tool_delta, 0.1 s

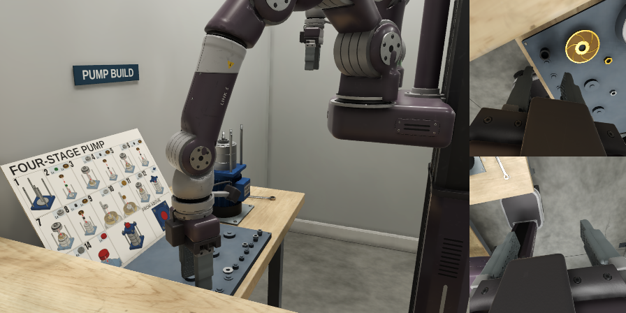R 266 24 1299, -1 100 0, 37 0 93, 94. L -66 367 565, 1 100 1, -55 -1 84, 44. Base. Camera 1180, 0 26 97, 100 0 0

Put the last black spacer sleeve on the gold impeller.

R500500500 L506493517500501496500 B500500500
